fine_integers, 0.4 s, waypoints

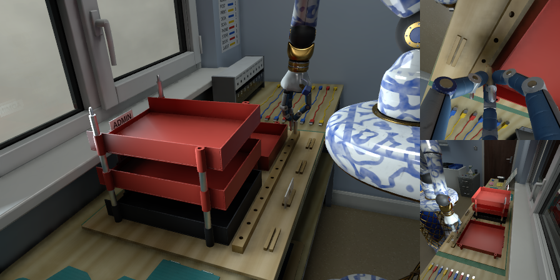R 363 -211 118, 9 0 -100, 100 1 9, 8, tips 0 -11 146, 11 6 146, -11 6 146. Base. Camera 152 784 519, 41 -81 -42, -90 -42 -8
36263,-21091,11754,21625,21785,983,807,0,-1134,14576,1078,559,14601,-1101,618,14561,0,0,0

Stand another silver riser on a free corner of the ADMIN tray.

35654,-8046,17914,21690,21837,958,0,0,280,13808,-712,-388,13416,613,-328,13414,-5,-3,0
